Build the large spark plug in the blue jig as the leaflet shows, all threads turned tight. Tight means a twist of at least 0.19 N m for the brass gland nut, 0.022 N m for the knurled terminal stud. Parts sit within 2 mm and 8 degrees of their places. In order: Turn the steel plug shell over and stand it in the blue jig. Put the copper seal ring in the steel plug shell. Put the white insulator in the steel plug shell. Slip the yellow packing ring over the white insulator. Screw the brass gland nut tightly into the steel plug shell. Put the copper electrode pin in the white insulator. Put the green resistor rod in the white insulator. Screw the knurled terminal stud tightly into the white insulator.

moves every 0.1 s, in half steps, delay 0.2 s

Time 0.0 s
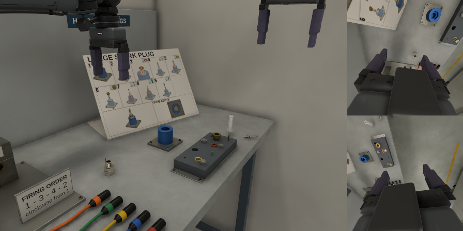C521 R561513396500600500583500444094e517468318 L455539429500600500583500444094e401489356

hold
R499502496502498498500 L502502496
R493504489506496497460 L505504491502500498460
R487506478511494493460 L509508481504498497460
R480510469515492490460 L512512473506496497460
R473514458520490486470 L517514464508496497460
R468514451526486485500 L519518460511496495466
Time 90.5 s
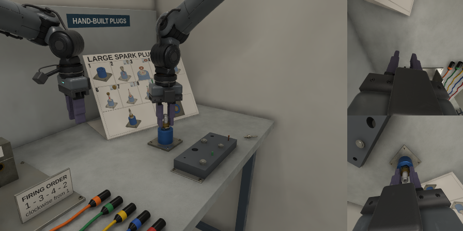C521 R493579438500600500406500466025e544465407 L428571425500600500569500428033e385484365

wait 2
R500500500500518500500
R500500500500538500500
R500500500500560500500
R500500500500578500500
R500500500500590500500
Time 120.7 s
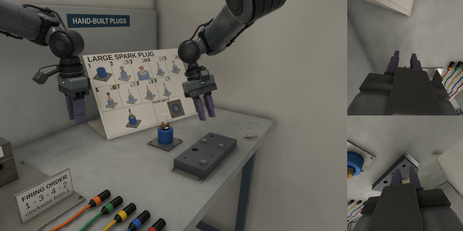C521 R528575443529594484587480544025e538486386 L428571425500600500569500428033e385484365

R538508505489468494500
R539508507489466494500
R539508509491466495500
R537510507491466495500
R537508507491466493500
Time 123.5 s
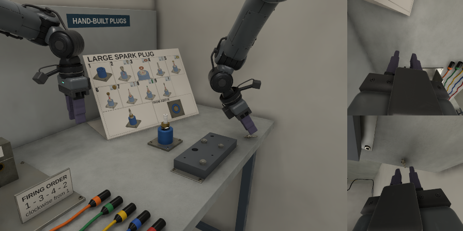C521 R567589450557582507488499599025e550476393 L428571425500600500569500428033e385484365

R500520500498502500500
R500518500
R498512500
R500506498
hold
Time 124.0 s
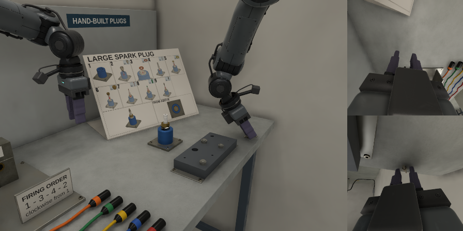C521 R567593450557582506489500599025e544478394 L428571425500600500569500428033e385484365

hold
R500500500500500500483
hold
hold
hold
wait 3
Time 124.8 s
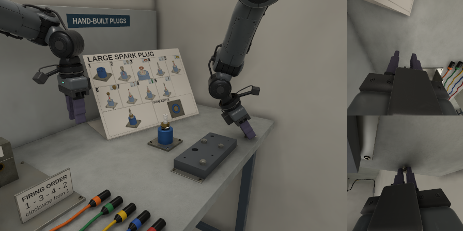C521 R567594450557582506489500599011e543479394 L428571425500600500569500428033e385484365

hold
R500494500
R498486500
R492482499501502506500
R482478498500502512500
R471476494499502520500
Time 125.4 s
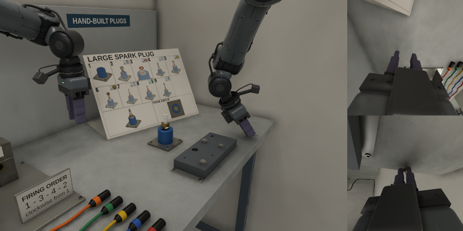C521 R566592450557582506489500599011e545478394 L428571425500600500569500428033e385484365

R459476493499502526500
R451478492498502530500
R447482491500504534500
R445484491499504536500
R443482491497502536500
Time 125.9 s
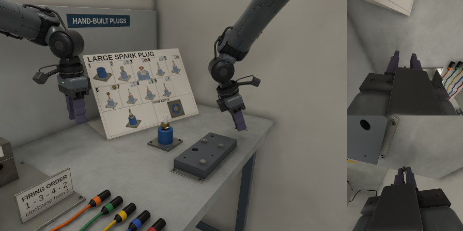C521 R554585448534594505492498600011e560474389 L428571425500600500569500428033e385484365

R443480491499502536500
R443480491499504536500
R445482489498504534500
R443480491500502534500
R443480491500502534500
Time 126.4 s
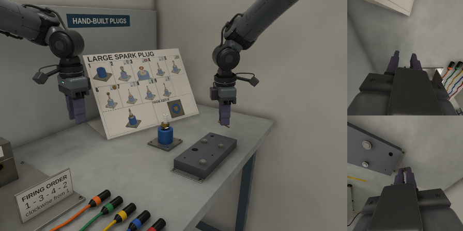C521 R540580445504600503496497600011e566473385 L429571425500600500569500428033e385484365

R445478491499504536500
R442478493499504536500
R445478491499502536500
R443476491499502536500
R445476491500502534500
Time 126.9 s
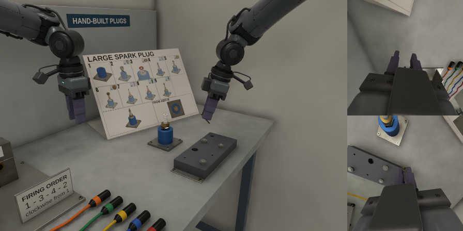C521 R523573442468595503500496600011e570473380 L428571425500600500569500428033e385484365

R445474491500502534500
R445474491499504536500
R444474493499504536500
R445476491499502536500
R447476491500502534500
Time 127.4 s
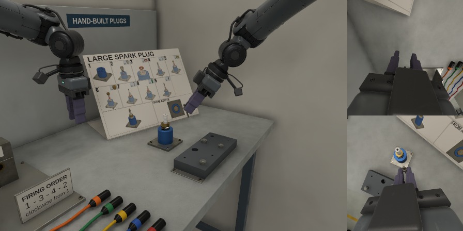C521 R509567440441581504504497600011e570475376 L428571425500600500569500428033e385484365

R453478492498502530500
R461486493499502526500
R468494496499502520500
R480500495500502512500
R490502499499500506500
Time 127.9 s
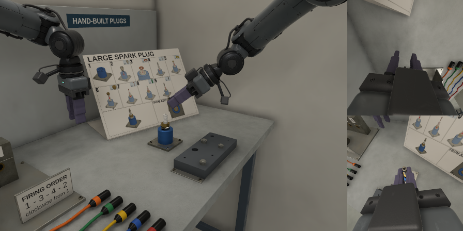C521 R495562438420559505506500600011e566479374 L428571425500600500569500428033e385484365

R498502500500500502500
hold
R502502498500500500500
hold
hold
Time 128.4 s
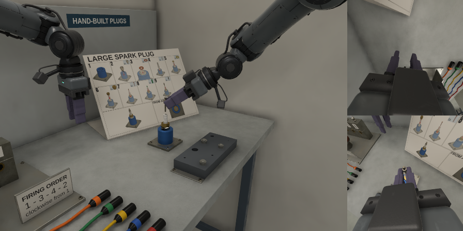C521 R494562438418557505507500600011e565480374 L428571425500600500569500428033e385484365

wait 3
R500502502
R500506500
R500508500
R500510500500500498500
R500510500
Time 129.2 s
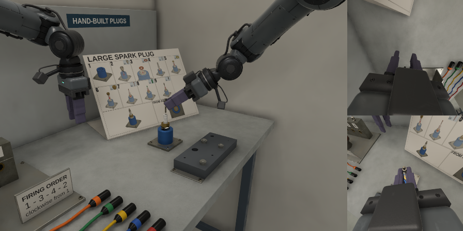C521 R494563438418557505506500600011e565480374 L428571425500600500569500428033e385484365

R498510500
R498508500
R500508500
R502510500
R500510500
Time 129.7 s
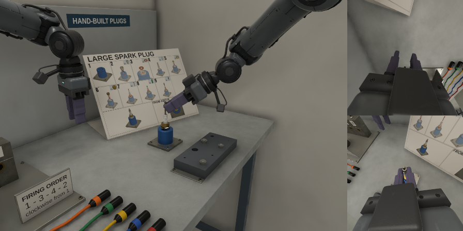C521 R494566438419558505506500600011e563481375 L428571425500600500569500428033e385484365

R500508500
R500510500
R500510500
R500508500
R500506500
